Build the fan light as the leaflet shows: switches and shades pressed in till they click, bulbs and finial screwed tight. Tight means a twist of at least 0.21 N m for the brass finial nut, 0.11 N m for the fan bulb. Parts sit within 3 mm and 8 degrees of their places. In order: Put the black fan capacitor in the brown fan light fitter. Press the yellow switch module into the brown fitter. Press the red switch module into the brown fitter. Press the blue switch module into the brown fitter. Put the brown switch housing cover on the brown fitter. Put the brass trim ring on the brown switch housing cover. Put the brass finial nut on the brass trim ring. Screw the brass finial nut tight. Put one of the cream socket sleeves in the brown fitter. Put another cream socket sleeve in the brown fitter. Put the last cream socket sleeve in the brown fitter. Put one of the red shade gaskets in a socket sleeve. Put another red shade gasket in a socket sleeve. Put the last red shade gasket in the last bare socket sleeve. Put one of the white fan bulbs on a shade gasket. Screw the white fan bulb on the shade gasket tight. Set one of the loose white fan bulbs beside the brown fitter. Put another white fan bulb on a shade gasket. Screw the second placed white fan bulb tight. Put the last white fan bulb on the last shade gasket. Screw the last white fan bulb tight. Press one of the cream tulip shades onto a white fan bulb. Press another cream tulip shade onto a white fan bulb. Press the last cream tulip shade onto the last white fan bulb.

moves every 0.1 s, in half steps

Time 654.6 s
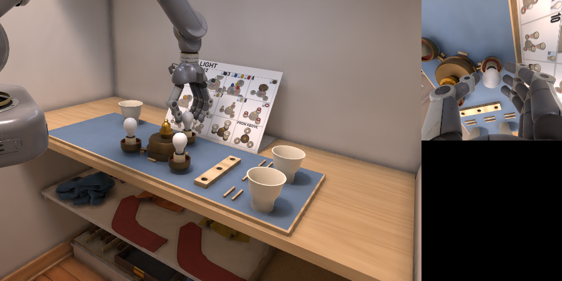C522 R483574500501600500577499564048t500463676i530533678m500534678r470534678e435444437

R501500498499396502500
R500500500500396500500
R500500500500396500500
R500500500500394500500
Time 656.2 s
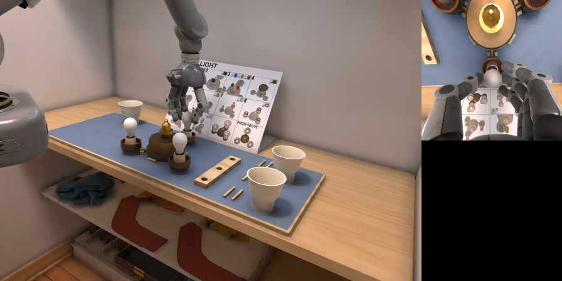C522 R483574500500600500420500560039t500470676i530528678m500532679r470528678e449446428

Rt500501499i500499500m500498499r500499500
Rt500505499m500496500
Rt500509497i500499499m500494499r500499499
R500500500500506500500t500512497i500497499m500493499r500497499
R500500500500528500500
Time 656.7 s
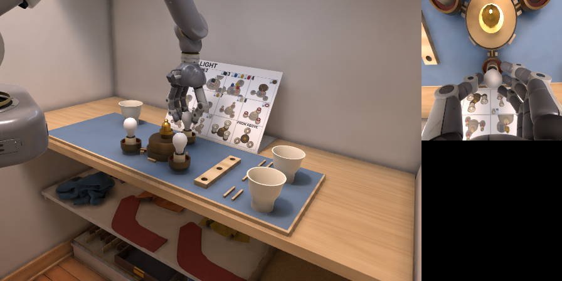C522 R483574500500600500421500562037t500471676i530526677m500532678r470525677e449446428

R500500500500554500500
R498500499500580500500e472492518
R498500499500600500500t500508498m500491498r500499500
R498500499500608500500t500509498i500499500m500490498r500498500
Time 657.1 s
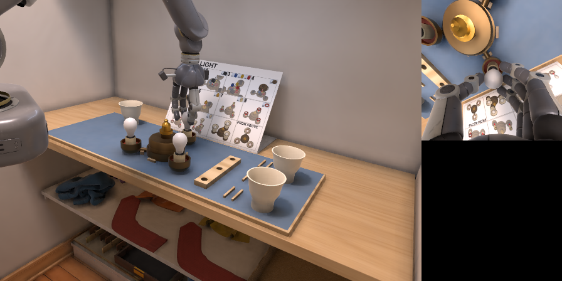C522 R483574499500600500468500595037t500473676i530524677m500533679r470524677e444445432

R498500499500608500500
R499500502500608500500
R499500502501608498500
R499500502501610498500
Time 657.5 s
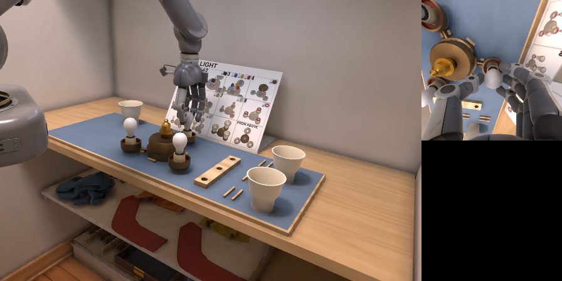C522 R482574499500600500541500591037t500473676i530523677m500533679r470522677e437444436

R499500502500612500500
R501500503500612500500
R502500501500614500500
R502500501500614500500
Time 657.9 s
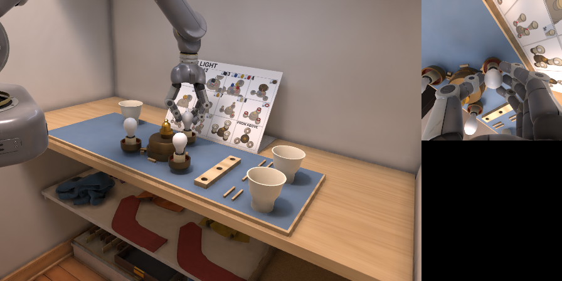C522 R482574500500600500599500517037t500473676i530523677m500533679r470522677e429445441

R504500502498614499500
R504500500498614499500
R504500500501612498500
R505500498501614498500
